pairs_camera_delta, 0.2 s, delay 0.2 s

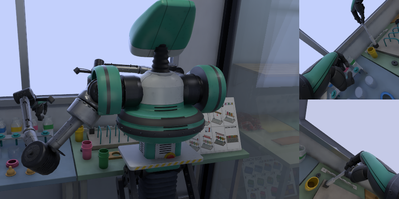R -317 -35 1568, -13 88 46, -30 -48 82, 2, tips 15 37 124, 23 52 125, 5 56 125, -10 43 56, -22 41 51. L -503 83 1368, -6 81 58, -2 58 -81, 6, tips 18 -32 106, 18 -63 108, 7 -43 74, -10 -40 66, -21 -39 60. Base. Camera 724, 6 -95 -31

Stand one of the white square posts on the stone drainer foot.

R: position x=+0 y=+1 z=+0 grip=+2 thumb thumb_x=+0 thumb_y=-1 thumb_z=+0 index index_x=+0 index_y=+1 index_z=+0 middle middle_x=+0 middle_y=+1 middle_z=+0 ring ring_x=+0 ring_y=+0 ring_z=+0 little little_x=+0 little_y=+0 little_z=+0 | L: position x=+0 y=+0 z=+0 thumb thumb_x=+0 thumb_y=+0 thumb_z=+0 index index_x=+0 index_y=+1 index_z=+0 middle middle_x=+0 middle_y=+0 middle_z=+0 ring ring_x=+0 ring_y=+0 ring_z=+0 little little_x=+0 little_y=+0 little_z=+0 | base forward=+0 left=+0 turn_left=+0.0
